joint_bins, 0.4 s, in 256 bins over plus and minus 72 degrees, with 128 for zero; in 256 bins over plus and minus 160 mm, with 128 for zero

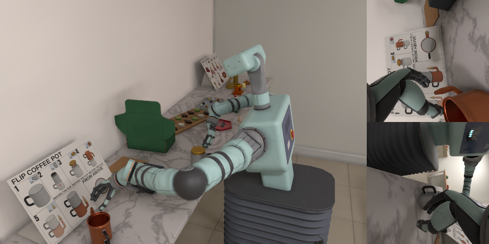R joints 29 78 -30 130 122 -54 -76, 383 -170 62, 43 32 -84, -49 87 8, 25, tips 13 21 104, 17 58 105, 3 59 105. L joints 43 97 -45 110 52 -45 26, 559 473 112, 34 57 -75, -86 51 0, 56, tips 13 -5 105, 18 -73 106, 4 -74 105. Torso joints 173. Base. Camera -120 1182 832, 38 -83 -40, -91 -40 -3

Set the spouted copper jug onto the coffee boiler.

128 128 128 128 128 128 128 77 128 128 128 128 128 128 128 128 128 128 127 128 127 127 128 128 178 128 128 128 128 128 128 128 128 128 128 128 128 128
